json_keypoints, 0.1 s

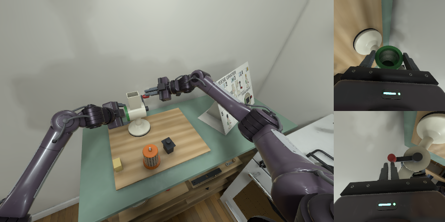R 725 -107 206, 41 86 -32, -78 15 -61, 7. L 668 23 143, 64 -45 -62, 72 6 69, 78. Base. Camera 137 -27 598, 71 -23 -66, -30 -95 0
{"right": {"points": [676.2, -210.1, 244.3, 736.0, -109.5, 214.7, 714.9, -105.4, 198.2]}, "left": {"points": [590.8, 77.4, 217.3, 702.9, 26.3, 176.8, 632.5, 20.4, 108.5]}, "base": [0.0, 0.0, 0.000]}

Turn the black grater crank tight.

{"right": {"points": [682.5, -207.0, 238.5, 746.2, -109.2, 207.3, 724.3, -104.7, 189.7]}, "left": {"points": [590.5, 77.6, 217.1, 701.7, 26.1, 176.2, 633.3, 20.6, 109.4]}, "base": [0.0, -0.1, 0.000]}
